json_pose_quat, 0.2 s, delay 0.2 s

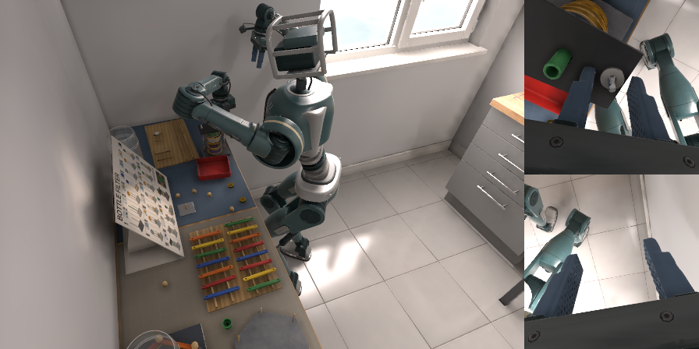R 301 -288 340, 14 11 -98, 64 -77 0, 60. L 363 -27 162, 0 0 -100, -62 -79 0, 32. Base. Camera -175 1040 979, 23 -69 -69, -94 -33 2
{"right": {"position": [0.301, -0.288, 0.340], "rotation": [0.030, -0.937, -0.339, -0.083], "gripper": 0.060}, "left": {"position": [0.363, -0.027, 0.162], "rotation": [0.001, 0.945, -0.327, 0.001], "gripper": 0.032}, "base": [0.000, 0.000, 0.000]}

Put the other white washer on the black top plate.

{"left": {"position": [0.361, -0.019, 0.191], "rotation": [0.000, 0.945, -0.327, 0.004]}}
